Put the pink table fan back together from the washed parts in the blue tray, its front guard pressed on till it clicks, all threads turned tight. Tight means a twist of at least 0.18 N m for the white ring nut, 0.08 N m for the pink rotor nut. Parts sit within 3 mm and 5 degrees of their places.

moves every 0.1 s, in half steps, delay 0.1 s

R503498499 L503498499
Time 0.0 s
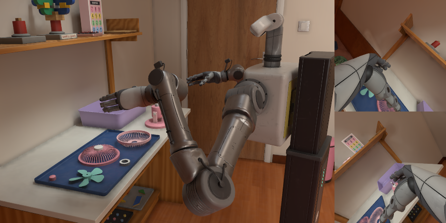C517 R536576634414525456455505589104t509490633i525612635m507613635r489613631e632639643 L457560499456529585587489549104t509510633i525388635m506387635r489387631e523598405

hold
Lr500511501
Lr499545493
Li501500500r499563468
Lr500552443
Lr500522451
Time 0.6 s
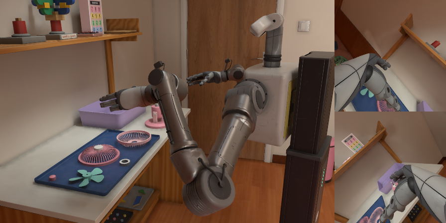C517 R536576634414525456455505589104t509490633i525612635m507613635r489613631e632639643 L457560499456529585587489549104t509510633i526388635m506387635r488453597e523598405

hold
Lr501499493
Lr501500498
Rt501505501i500504499m500501500
Rt504527505i501516493m500510499r500504499
Rt511565500i503531482m499525495r498513496
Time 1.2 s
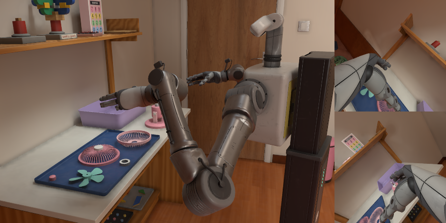C517 R536576634414525456455505589102t510499635i525617633m507616635r489614631e632639643 L457560499456529585587489549104t509510633i526388635m506387635r489456571e523598405

Rt517592479i504536474m499537487r495532484
Rt517583465i503524479m498538478r494532482
Rt511549470i501510489m499521486r495526480
Ri500504495m499511490
Rt502507492i500504495m500506494
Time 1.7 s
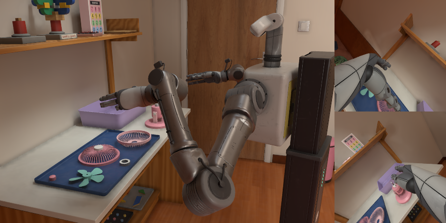C517 R536576634414525456455505589039t529601606i528650611m505661615r482654607e632639643 L457560499456529585587489549104t509510633i526388635m506387635r489456571e523598405

Rt501504495r499502498
Rm500502498 B502497499
B508488496
B516477493
B523465489
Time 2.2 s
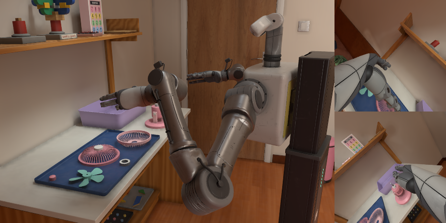C517 R538576639413525457456504590037t530605601i528651610m505666610r481657605e634639648 L457560505457528586587489548104t509510633i526388635m506387635r489456571e522597412

B528456486
B532450484
B534448484
B535447483
B533450484
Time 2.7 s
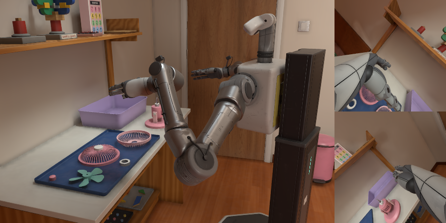C517 R546576675411525462461505592037t530605601i528651610m505666610r481657605e643639677 L458560545462529588590489543104t509510633i526388635m506387635r489456571e518597447

B529456486
R504498498 B523464489
B516475492
B509487495
hold
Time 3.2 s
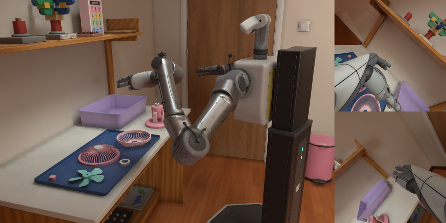C517 R554576698410524465465505593037t530605601i528651610m505666610r481657605e650639696 L461560571465529589591490540104t509510633i526388635m506387635r489456571e517598470

hold
hold
hold
hold
hold
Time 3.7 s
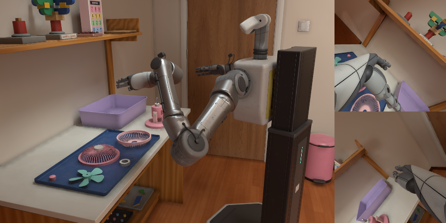C517 R553576697410525465465505594037t530605601i528651610m505666610r481657605e650639695 L460560570465529589591489540104t509510633i526388635m506387635r489456571e516598470

hold
hold
L503500502
L509506516502504494500
L518516534506512485500
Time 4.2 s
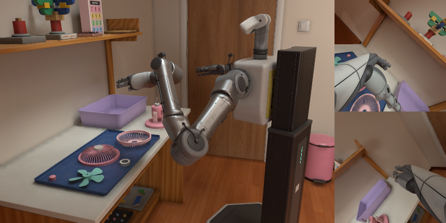C517 R553576697410525465465505594037t530605601i528651610m505666610r481657605e650639696 L460561572466529590591488539104t509510633i526388635m506387635r489456571e516597470

L529526554508520474500
L542536570509526462500
L555546582510528451500
L568552588509530441500e451470525
L580554584507530430500e451464529
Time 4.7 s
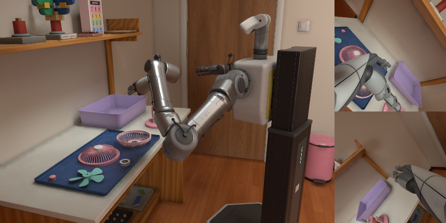C517 R553576697410525465465505594037t530605601i528651610m505666610r481657605e650639696 L473572591497527596586452516104t509510633i526388635m506387635r489456571e506593476

L589554576501528421500e448460533
L589552564496522415500e450456531
L589548551488516412500e450450534
L582542537480508409500e454448531
L572536523475500410500e462448527
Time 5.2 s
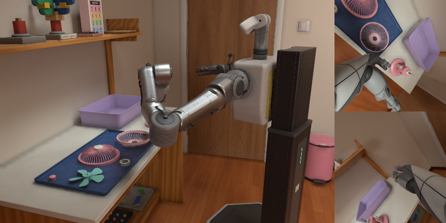C517 R553576697410525465465505594038t530605601i528651610m505666610r481657605e650639695 L496585606530520593531405511104t509510633i526388635m506387635r489456571e494582484

L559530514471494415500e467450526
L544524506468488422500e472452522
L532518503468484430500e478454521
L523512499467482438500e483462515
L512510496472482449500e487466515
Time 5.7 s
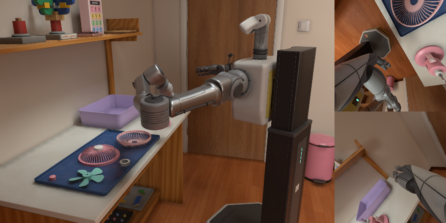C517 R553576697410525465465505594038t530605601i528651610m505666610r481657605e650639696 L507591609533523591463414535104t509510633i526388635m506387635r489456571e488569488

L507508497477484460500e490474510
L504504498483488471500e493478507
L502502497490492483500
L501498498496498492500
hold
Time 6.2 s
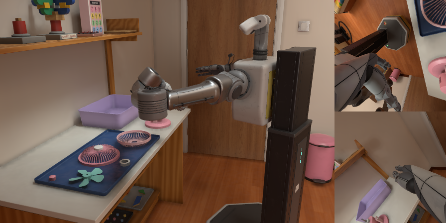C517 R553576697410525465465505594038t530605601i528651610m505666610r481657605e649639696 L507593608530528591441431541104t509510633i526388635m506387635r489456571e487565489

hold
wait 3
L506498499
hold
hold
L501498498
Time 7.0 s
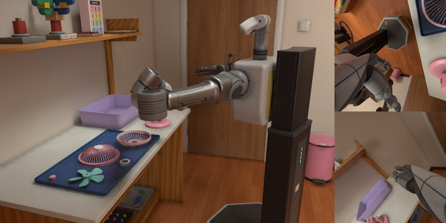C517 R553576697410525465465505594038t530605601i528651609m505666610r481657605e649639696 L508593608531528591441431541104t509510633i526388635m506387635r489456571e486565490

hold
L503498499500498500500
L503498499498496496500
L501500498492494487500e496486502
L498504496484488477500e496478502
L495506494478480465500e499476502
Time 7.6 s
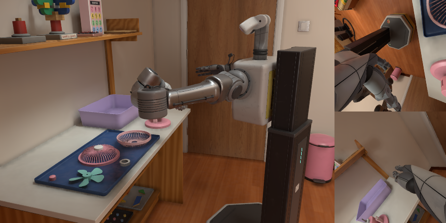C517 R553576697410525465465505594038t530605601i528651609m505666610r481657605e650639696 L507593608529531591433439542104t509510633i526388635m506387635r489456571e486562490

L488506492470472455500e499472502
L478506490464464446500e502462501
L467510487459456440500e503458502
L454512483455448435500e508450498
L439512475453440434500e515448493
